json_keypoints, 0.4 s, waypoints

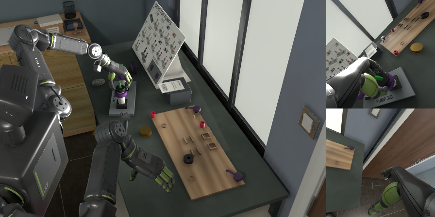R 425 -2 281, 0 0 -100, 100 0 0, 96, tips 15 -12 123, 21 106 124, 4 106 125, -13 107 122, -28 104 102. L 167 627 129, -1 -1 -100, -96 -28 1, 43, tips 15 -18 125, 21 -76 126, 4 -76 126, -12 -77 122, -28 -77 109. Base. Camera 565 -705 1183, -11 75 -65, 99 15 0
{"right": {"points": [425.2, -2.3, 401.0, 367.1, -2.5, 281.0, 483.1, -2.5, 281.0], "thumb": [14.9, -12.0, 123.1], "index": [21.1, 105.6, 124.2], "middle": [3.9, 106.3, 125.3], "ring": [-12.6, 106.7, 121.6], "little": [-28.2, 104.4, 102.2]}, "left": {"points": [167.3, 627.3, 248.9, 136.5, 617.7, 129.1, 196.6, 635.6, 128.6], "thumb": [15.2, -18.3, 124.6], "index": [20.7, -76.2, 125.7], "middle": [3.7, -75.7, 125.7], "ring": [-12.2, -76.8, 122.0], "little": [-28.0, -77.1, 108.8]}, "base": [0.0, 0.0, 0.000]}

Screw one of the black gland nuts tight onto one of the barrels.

{"right": {"points": [426.5, -1.5, 400.6, 368.4, -1.6, 280.7, 484.4, -1.6, 280.6]}, "left": {"points": [169.9, 627.3, 248.1, 150.0, 617.5, 128.3, 187.6, 637.1, 128.0], "thumb": [15.2, -21.2, 124.6], "index": [20.7, -71.3, 125.7], "middle": [3.7, -69.4, 125.3], "ring": [-12.1, -67.8, 122.0], "little": [-27.0, -69.3, 108.8]}, "base": [-0.1, -0.1, 0.000]}
